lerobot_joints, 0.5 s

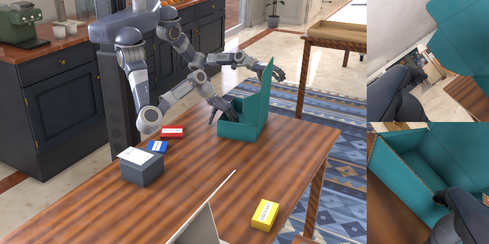R joints 45 51 -92 114 19 -85 54, 453 -107 776, 3 -7 -100, 99 12 2, 96, tips 15 -12 123, 21 106 124, 4 107 126, -12 107 122, -28 104 102. L joints 58 44 -70 89 81 -28 -38, 623 161 873, 58 -39 -72, -60 40 -69, 96, tips 15 13 123, 21 -106 124, 4 -106 125, -13 -107 122, -28 -103 102. Torso joints 461. Base. Camera 821 -1569 1596, -31 82 -48, 94 34 -3
{"right_j1.pos": 45.3, "right_j2.pos": 51.1, "right_j3.pos": -91.7, "right_j4.pos": 114.3, "right_j5.pos": 19.3, "right_j6.pos": -85.2, "right_j7.pos": 54.2, "right_grip.pos": 100, "right_thumb_x.pos": 15.1, "right_thumb_y.pos": -12.3, "right_thumb_z.pos": 123.0, "right_index_x.pos": 21.0, "right_index_y.pos": 105.9, "right_index_z.pos": 124.1, "right_middle_x.pos": 3.8, "right_middle_y.pos": 106.6, "right_middle_z.pos": 125.9, "right_ring_x.pos": -12.3, "right_ring_y.pos": 106.6, "right_ring_z.pos": 121.9, "right_little_x.pos": -28.3, "right_little_y.pos": 104.0, "right_little_z.pos": 102.4, "left_j1.pos": 58.0, "left_j2.pos": 43.6, "left_j3.pos": -70.1, "left_j4.pos": 88.7, "left_j5.pos": 80.7, "left_j6.pos": -27.6, "left_j7.pos": -38.2, "left_grip.pos": 100, "left_thumb_x.pos": 15.0, "left_thumb_y.pos": 12.6, "left_thumb_z.pos": 122.7, "left_index_x.pos": 21.2, "left_index_y.pos": -106.1, "left_index_z.pos": 123.9, "left_middle_x.pos": 4.3, "left_middle_y.pos": -106.0, "left_middle_z.pos": 125.1, "left_ring_x.pos": -12.7, "left_ring_y.pos": -106.7, "left_ring_z.pos": 121.9, "left_little_x.pos": -28.2, "left_little_y.pos": -103.2, "left_little_z.pos": 102.4, "t1.pos": 460.9, "forward.pos": 0.0, "left.pos": 0.0, "turn_left.pos": 0.0}

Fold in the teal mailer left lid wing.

{"right_j1.pos": 44.3, "right_j2.pos": 51.0, "right_j3.pos": -90.9, "right_j4.pos": 111.2, "right_j5.pos": 24.0, "right_j6.pos": -85.8, "right_j7.pos": 52.5, "right_grip.pos": 92, "right_thumb_x.pos": 14.8, "right_thumb_y.pos": -12.6, "right_thumb_z.pos": 122.9, "right_index_x.pos": 21.0, "right_index_y.pos": 106.9, "right_index_z.pos": 124.1, "right_middle_x.pos": 5.8, "right_middle_y.pos": 89.6, "right_middle_z.pos": 128.9, "right_ring_x.pos": -12.3, "right_ring_y.pos": 106.0, "right_ring_z.pos": 122.3, "right_little_x.pos": -28.0, "right_little_y.pos": 103.9, "right_little_z.pos": 102.4, "left_j1.pos": 53.0, "left_j2.pos": 41.7, "left_j3.pos": -69.5, "left_j4.pos": 92.6, "left_j5.pos": 63.8, "left_j6.pos": -26.5, "left_j7.pos": -22.4, "left_grip.pos": 100, "left_thumb_x.pos": 15.1, "left_thumb_y.pos": 12.4, "left_thumb_z.pos": 122.5, "left_index_x.pos": 21.2, "left_index_y.pos": -105.2, "left_index_z.pos": 123.9, "left_middle_x.pos": 4.3, "left_middle_y.pos": -106.2, "left_middle_z.pos": 125.0, "left_ring_x.pos": -12.6, "left_ring_y.pos": -106.7, "left_ring_z.pos": 121.9, "left_little_x.pos": -28.5, "left_little_y.pos": -102.6, "left_little_z.pos": 102.7, "t1.pos": 459.6, "forward.pos": 0.1, "left.pos": 0.1, "turn_left.pos": 0.0}
